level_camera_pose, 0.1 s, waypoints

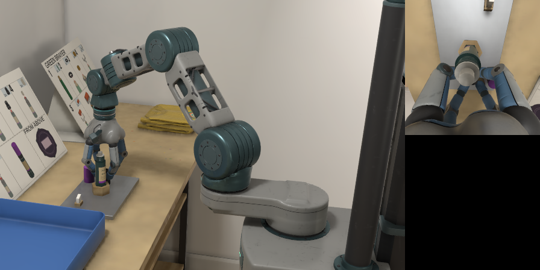R -239 709 1550, 0 100 0, -60 0 80, 28, tips 0 -23 158, 22 0 158, 0 23 158, -22 0 158. Base. Camera 761, 2 36 93, 100 -5 0
R440677637500600500440500580028t500500500i500500500m500500500r500500500 B500500500

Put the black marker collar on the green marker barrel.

R440677637500600500440500580004t500508500i495500500m500492500r506500500
